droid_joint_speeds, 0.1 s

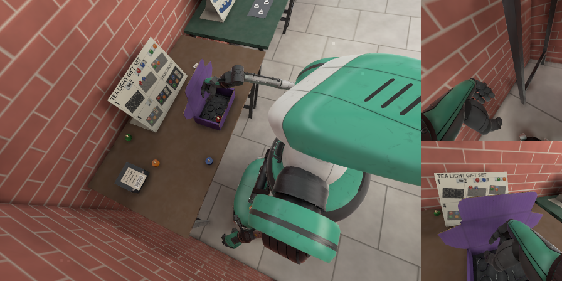R joints 4 35 -7 127 22 -73 69, 484 -210 994, 28 48 -83, 85 -52 -1, 7, tips 16 31 123, 16 63 125, 7 43 69, -10 41 61, -21 40 55. L joints -28 -10 23 71 -73 -7 112, 165 334 538, 21 -14 -97, -51 -86 1, 46, tips 15 -16 125, 21 -77 125, 4 -77 125, -12 -78 122, -27 -79 109. Torso joints 336. Base. Camera 133 234 1784, 27 -29 -92, -90 -40 -14

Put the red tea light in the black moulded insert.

[0.00, -0.01, -0.01, -0.02, -0.01, 0.02, -0.01, 0.84, 0.000, 0.000, 0.000, 0.000, 0.000, 0.000, 0.000, 0.000, 0.000, 0.000, 0.000, 0.000, 0.000, 0.000, 0.000, 0.00, 0.00, 0.00, 0.00, 0.00, 0.00, 0.00, 0.52, 0.000, 0.000, 0.000, 0.000, 0.000, 0.000, 0.000, 0.000, 0.000, 0.000, 0.000, 0.000, 0.000, 0.000, 0.000, 0.000, 0.000, 0.000, 0.00]
